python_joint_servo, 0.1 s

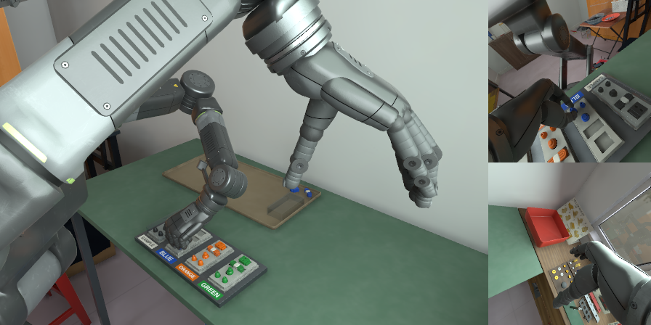R joints 119 32 -78 75 -101 93 -138, 580 -180 472, 0 0 -100, 100 0 0, 96, tips 15 -12 123, 21 106 124, 4 106 125, -13 107 122, -28 104 102. L joints 89 55 -118 115 117 -74 -89, 233 230 43, -21 19 -96, 78 62 -5, 0, tips 15 -36 124, 16 -58 125, 7 -46 63, -10 -43 56, -22 -42 51. Torso joints 253. Base. Camera 529 -522 661, -14 88 -45, 99 14 -3
right.servo_j([2.084, 0.562, -1.362, 1.313, -1.765, 1.621, -2.417])
right.gripper.move(0.096)
right.move_thumb(0.015, -0.012, 0.123)
right.move_index(0.021, 0.106, 0.124)
right.move_middle(0.004, 0.106, 0.125)
right.move_ring(-0.013, 0.107, 0.122)
right.move_little(-0.028, 0.104, 0.102)
left.servo_j([1.561, 0.955, -2.053, 2.004, 2.046, -1.292, -1.545])
left.gripper.move(0.000)
left.move_thumb(0.015, -0.036, 0.124)
left.move_index(0.016, -0.058, 0.125)
left.move_middle(0.007, -0.046, 0.063)
left.move_ring(-0.010, -0.043, 0.056)
left.move_little(-0.022, -0.042, 0.051)
torso.move(0.253)
base.move(0.000, 0.000, 0.000)

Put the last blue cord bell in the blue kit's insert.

left.servo_j([1.556, 0.948, -2.049, 1.998, 2.046, -1.286, -1.547])
left.move_thumb(0.016, -0.048, 0.120)
left.move_index(0.018, -0.047, 0.121)
left.move_middle(0.007, -0.046, 0.062)
left.move_ring(-0.010, -0.042, 0.056)
left.move_little(-0.021, -0.042, 0.050)
